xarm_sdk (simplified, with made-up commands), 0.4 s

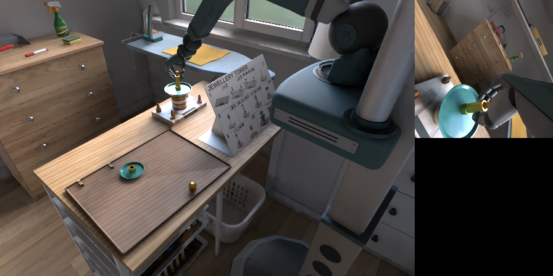R 769 -46 1000, 10 -26 -96, 96 28 2, 27, tips 15 26 124, 24 68 125, 7 67 125. Base. Camera -139 668 1534, 56 -56 -61, -71 -71 0
arm.set_servo_cartesian([768.8, -46.0, 1000.1, 178.5, 16.1, 105.6])
arm.set_gripper_position(240)
arm.move_thumb(14.9, 25.9, 124.1)
arm.move_index(23.6, 68.5, 125.1)
arm.move_middle(6.6, 67.5, 125.0)
base.move(0.0, 0.0, 0.0)

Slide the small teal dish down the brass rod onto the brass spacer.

arm.set_servo_cartesian([768.6, -46.9, 1010.4, 178.5, 16.2, 105.7])
arm.set_gripper_position(299)
arm.move_thumb(15.0, 22.2, 124.0)
arm.move_index(23.7, 71.7, 125.1)
arm.move_middle(6.5, 71.8, 125.0)
